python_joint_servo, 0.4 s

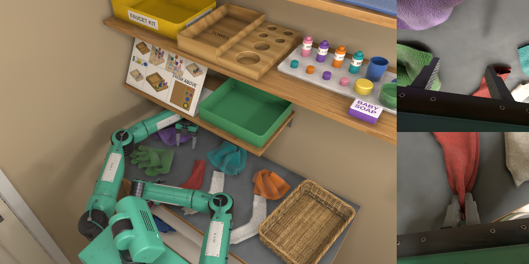R joints 87 -23 -96 88 -124 111 -53, 437 236 16, 60 -20 -77, -33 -95 -1, 8. L joints 97 34 -102 51 -68 103 -143, 711 350 63, -31 -13 -94, 35 -94 2, 76. Torso joints 492. Base. Camera -156 -465 1362, 54 45 -71, 61 -79 -4
right.servo_j([1.513, -0.409, -1.673, 1.543, -2.167, 1.930, -0.929])
right.gripper.move(0.008)
left.servo_j([1.701, 0.592, -1.776, 0.882, -1.185, 1.804, -2.491])
left.gripper.move(0.076)
torso.move(0.492)
base.move(0.000, 0.000, 0.000)

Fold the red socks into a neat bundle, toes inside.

right.servo_j([1.518, -0.407, -1.667, 1.537, -2.150, 1.925, -0.932])
right.gripper.move(0.005)
